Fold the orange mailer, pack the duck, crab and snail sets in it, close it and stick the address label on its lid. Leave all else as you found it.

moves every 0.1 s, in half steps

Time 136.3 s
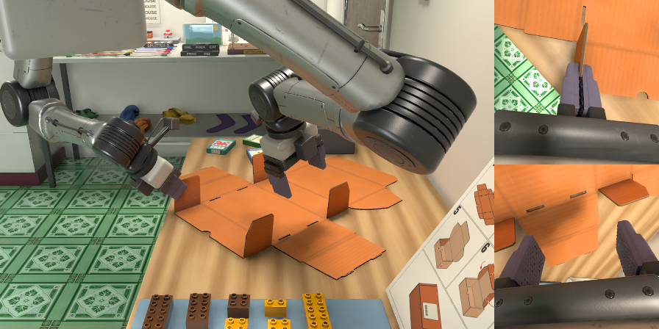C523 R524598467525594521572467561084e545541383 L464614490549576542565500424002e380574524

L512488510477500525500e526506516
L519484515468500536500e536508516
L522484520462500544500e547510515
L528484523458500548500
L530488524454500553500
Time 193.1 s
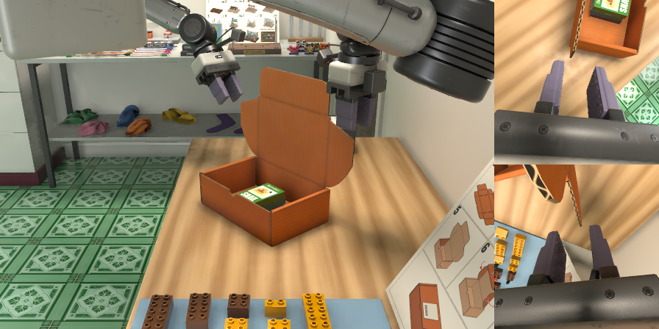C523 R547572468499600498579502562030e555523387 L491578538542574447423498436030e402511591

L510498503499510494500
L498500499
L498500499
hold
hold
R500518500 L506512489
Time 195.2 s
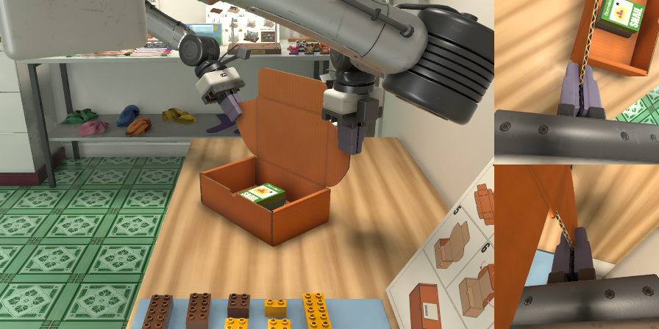C523 R545584467500600500587500549002e552529386 L494587529551573455434500425002e406521589

R473500489500552500500 L486502476500446500500
R471500492500560500500 L489502473500440500500
R465500495500568500500 L491502467500432500500
R460500498500574500500 L495502462500426500500
R459500503500576500500 L499502460500424500500
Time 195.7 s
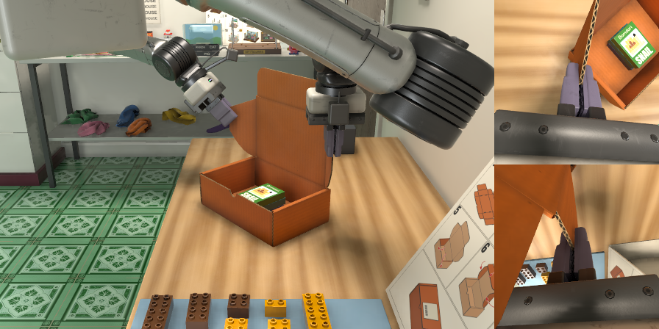C523 R536584465500600500600500493002e549535384 L490587522568573491487500401002e396542577

R463500511500574500500 L505500463500424500500
R465500515500572500500e485528519 L508500465500426500500
R468500518500568500500 L511502468500432500500
R474500520500564500500 L514502470500436500500
R476504517504554498500 L511504473503448497500
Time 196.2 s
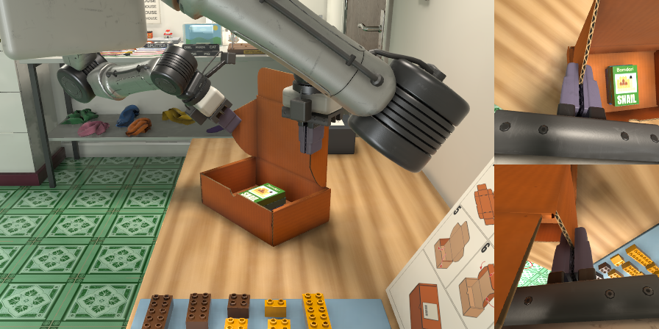C523 R528584468500600500579500438002e544543389 L492587514561573531545500411002e404569550

R478508508509540492500 L505508475506462492500
R475516495517524483500 L492516478514478480500
R473526486525508472500 L481524479523490472500e474508479
R471534479531502466500 L477530481529498467500
R474538479532500464500 L477534481532500464500
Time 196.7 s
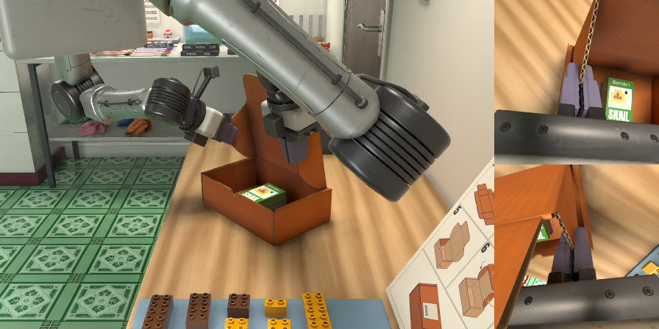C523 R521589467521596517560501420002e538550382 L490591508564552556566499425002e402575538

R477538481529500464500 L480534484531500466500
R480536484526500467500e467522458 L483534486526500467500
R488526490518500478500 L489524491518500478500
R495510496508498491500
hold
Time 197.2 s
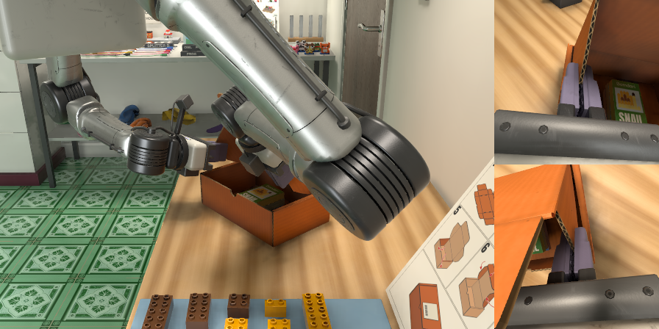C523 R517596463542584534561502421002e531554373 L486598505574524563565498424002e397575535

L502500501500500500500
hold
hold
R500500500
R500500500500500500520
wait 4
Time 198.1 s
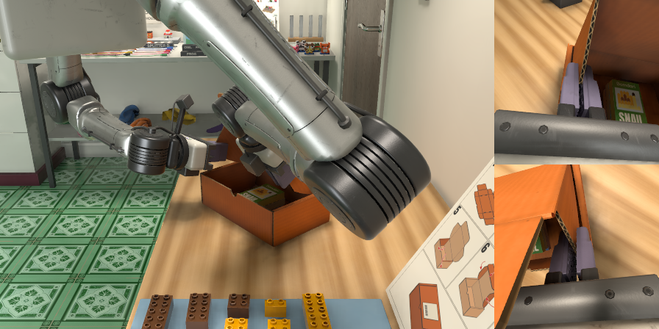C523 R517596464542584535561502421005e531554373 L487598505574525563565498424002e397575535

hold
hold
hold
R497496495499498502534
R486474470493484505500
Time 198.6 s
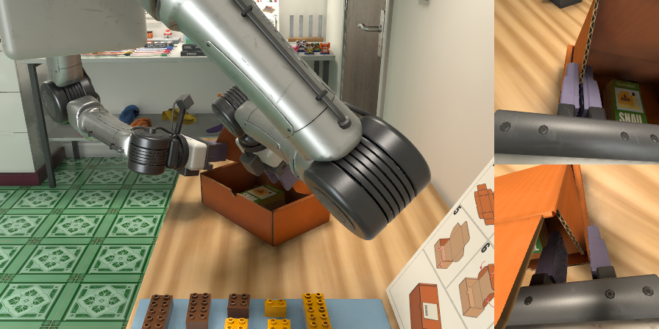C523 R517596463542584535562502421031e531554373 L487598505574525563565498424002e397575535

R483452451485466509500
R510436449477450512500
R537426463473440514500
R547424477473434514500e564388478
R540432489473432511500e557400497
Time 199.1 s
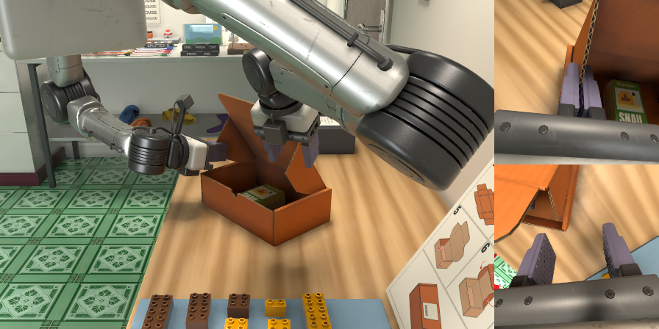C523 R520579453517594530590498456056e543533363 L487598505574525563565498424002e397575535

R530442504474430507500
R520452519476430504500
R513460531477430500500
R508466538478430498500
R503468544480430496500
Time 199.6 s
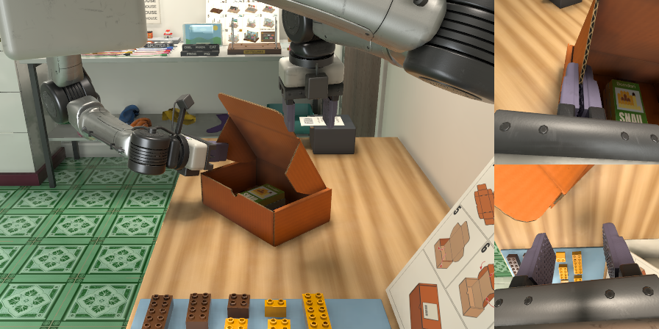C523 R525568457501599516599497514056e554519375 L487598505574525563565498424002e397575535

R496470553480432496500
R478476572483438496500
R455484590487452497500
R434494601494474498500e494500644
R425508596498492499500
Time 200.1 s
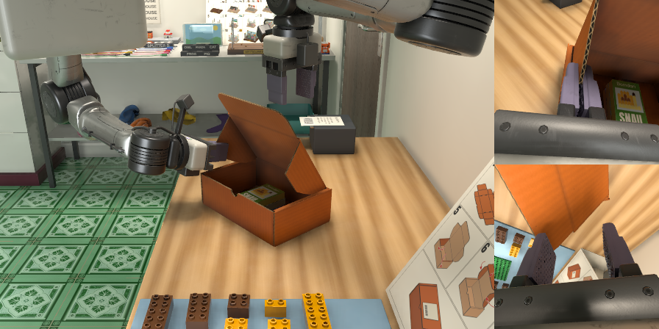C523 R517562478500600500578500563056e558515407 L487598505574524563565498424002e397576535

R436528569
R453548539
R468562508
R476566488
R484570487 L501500498
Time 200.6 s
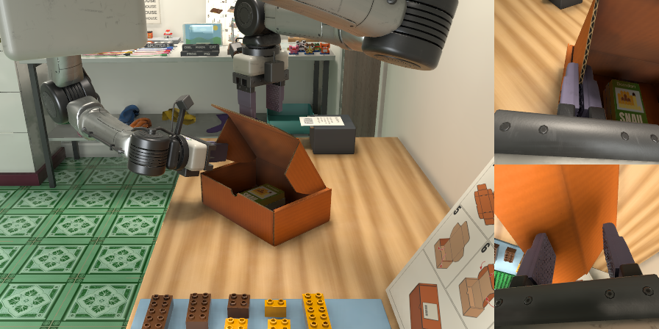C523 R506572488500600500577500563056e552523421 L487598505574524563565498424002e397576535

R497572495
R511568506 L501500498499500502500
R515560510501500498495
R512538507
hold
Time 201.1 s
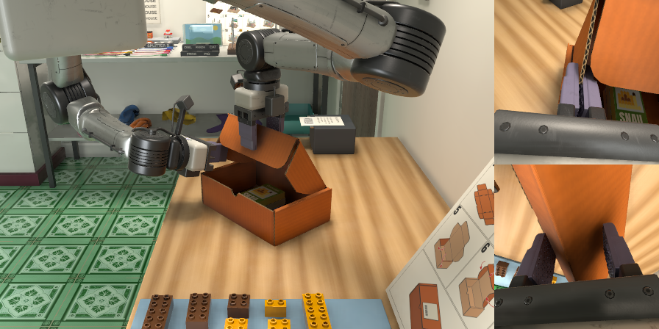C523 R506588488500600499577501564056e549531420 L487598505573524563566498425002e397576535

R504502501
hold
L498500499
hold
hold
L498500499500500500512
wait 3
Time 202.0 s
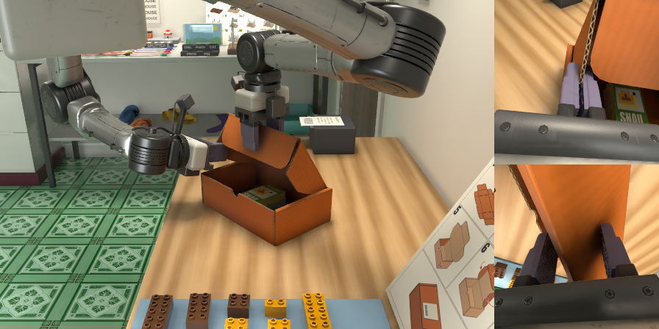C523 R507588488500600500577500564051e549531419 L487598505573525563565499424004e397576535

hold
hold
L497498495
L475492477e489500494
R498504499 L453484462503502500510
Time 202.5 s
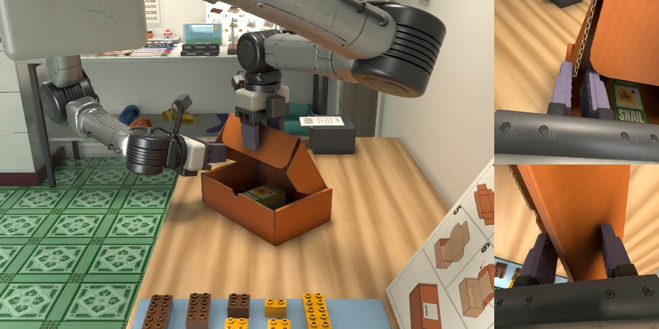C523 R507588488500600500577500564051e549531419 L485597503573525563565499424014e396576534

R494510495506500492500 L444482467515508504500
R488520490514500483500 L449486484528516510500
R483530486521502474500 L459490506538524513500
R481538485526502467500 L468492520546528517500
R481542485529500464500 L473494527550530518500e486462566
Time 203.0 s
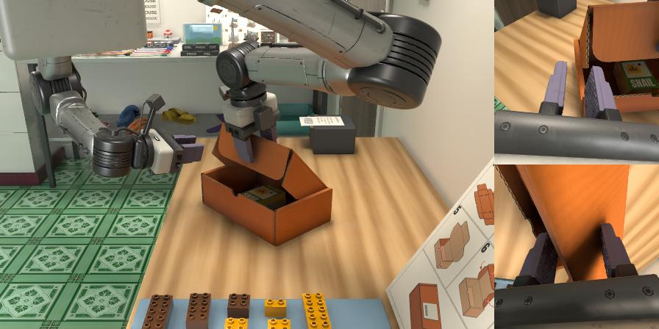C523 R504592486515598512576481562051e547535418 L473594500580517557554521418024e388571541

R483542486529500464500 L473494527550530518500e488460565
R486540489527500470500 L473494527549530516500e485456563
R489534491523500475500 L473496524549530516500e483454559
R492528494516500480500 L474496525549530516500
R494520495510500488510 L476496530549530516500
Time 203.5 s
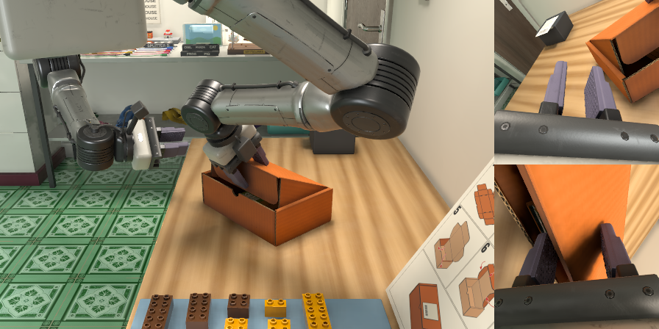C523 R501601484541585534565447554052e542544416 L466593507592508539525564427024e385559557

R495512496495500506500 L484498539550530518500
R495506496480500525500e512484502 L499500548549528516500
R494504495470500537500 L528500564540524514500
R492506494467500540500 L551502577530520511500
R489510491467500540500 L564504583522514508500
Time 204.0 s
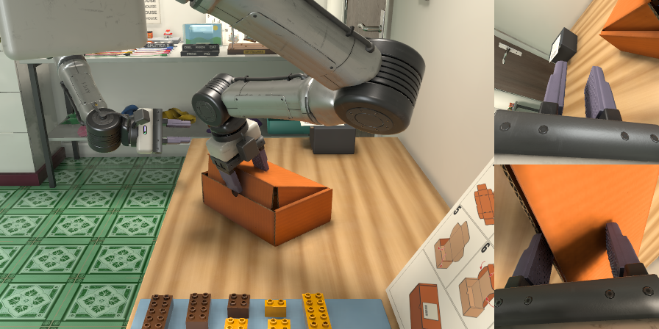C523 R500604482528593522572464559062e544541416 L467592520598510518499590457024e384544572

R489516491470500537500 L568504581516510505500e531466535
R492520494475500531500 L571504578515508504500e533470532
R495522496481500523500 L569504579513508506500
R497522497489500514500 L569504579513508506500
R498518499 L563504572513508506500
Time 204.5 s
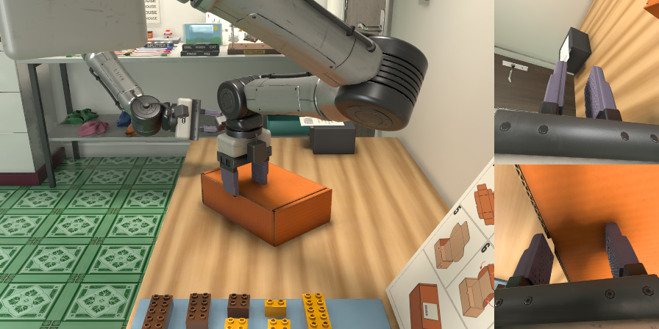C523 R498608481500600500577500563062e544541417 L488593544599513510490596473024e392537579

L539502544
R498510499
hold
hold
hold
hold
